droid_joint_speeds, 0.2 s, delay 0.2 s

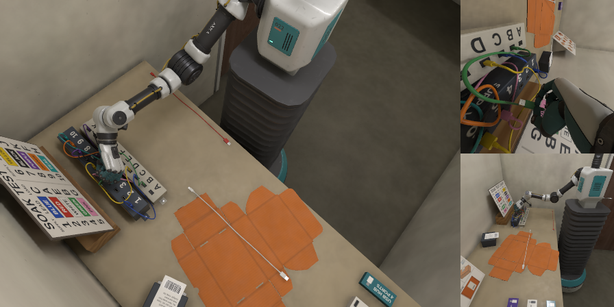R joints 36 12 63 54 -57 -122, 685 -251 947, 80 -10 -59, 8 100 -6, 0, tips 18 39 106, 21 52 108, 7 45 63, -10 43 56, -22 42 51. Torso joints 458. Base. Camera 790 218 2041, -38 -15 -91, -58 81 11

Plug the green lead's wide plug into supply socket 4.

[0.00, 0.00, -0.01, 0.00, 0.00, 0.00, 1.00, 0.000, 0.000, 0.000, 0.000, 0.000, 0.000, 0.000, 0.000, 0.005, 0.003, -0.002, 0.003, 0.000, 0.000, 0.005, 0.000, 0.000, 0.000, 0.00]
